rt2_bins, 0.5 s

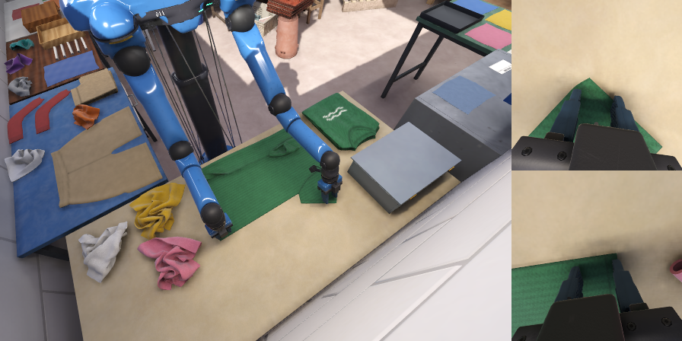R 602 -238 821, 0 0 -100, 1 -100 0, 43. L 727 245 824, 31 0 -95, 1 -100 0, 43. Base. Camera 948 -224 1792, -47 23 -85, 53 85 -6

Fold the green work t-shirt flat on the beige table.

0 128 128 121 128 128 128 138 128 128 121 128 128 128 138 128 128 128
